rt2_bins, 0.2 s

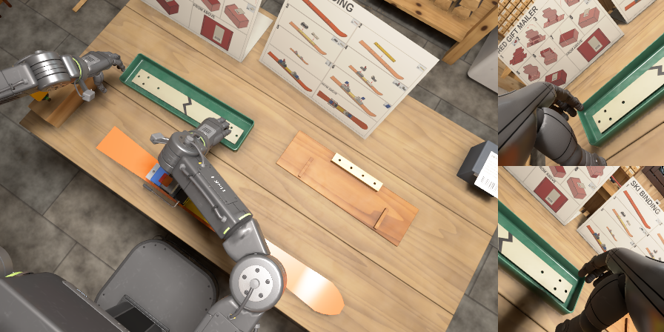R 582 64 142, 2 0 -100, 100 6 2, 64, tips 12 1 105, 18 78 106, 3 77 105, -10 78 102, -23 79 90. L 561 380 141, 2 0 -100, -100 -7 -2, 64, tips 12 -1 105, 17 -78 106, 3 -78 105, -11 -78 102, -23 -78 91. Base. Camera 411 -168 972, 20 12 -97, 58 -81 2

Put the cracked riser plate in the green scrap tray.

0 93 128 143 128 128 128 52 128 128 128 128 128 128 128 128 128 128 128 128 128 128 128 93 128 143 128 128 128 52 128 128 128 128 128 128 128 128 128 128 128 128 128 128 128 128 128 128
